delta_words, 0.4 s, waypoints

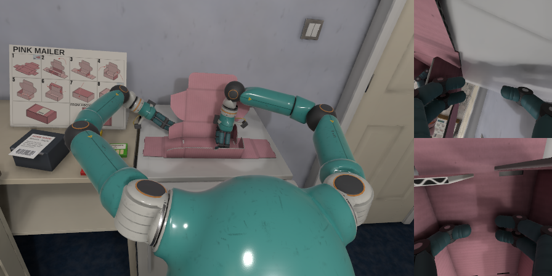R 111 623 882, -12 99 -5, 11 -4 -99, 33, tips 0 -25 130, 12 24 131, -12 25 131. L -79 598 971, 83 54 13, -31 26 92, 49, tips 0 34 131, 12 -33 132, -12 -32 132. Base. Camera 627, 6 55 83, 99 -11 0

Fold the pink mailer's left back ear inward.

R right 1 down 9 near 1 tipnear 1 open 3t500498502i500502503m500500501 L right 51 up 7 near 23 tipnear 17 cw 5 tipright 9 open 1t500500500i500500500m500498500
